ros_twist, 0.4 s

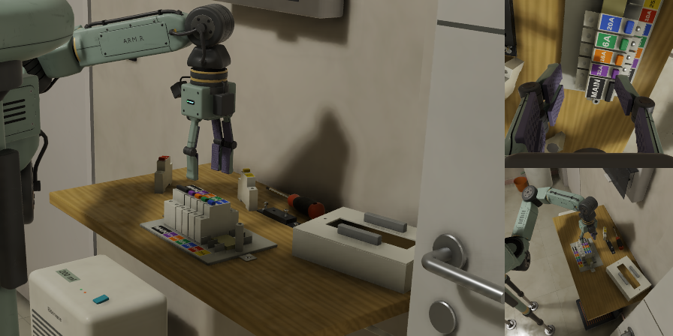R 609 -110 116, 0 0 -100, -98 19 0, 60. Base. Camera -564 -897 543, 82 49 -29, 52 -85 3

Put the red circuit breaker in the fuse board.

twist: {linear: {x: 0.147, y: 0.192, z: 0.000}, angular: {x: 0.01, y: 0.01, z: 0.65}}
gripper: {position: 0.060}
cmd_vel: {linear: {x: 0.000, y: 0.000}, angular: {z: 0.000}}
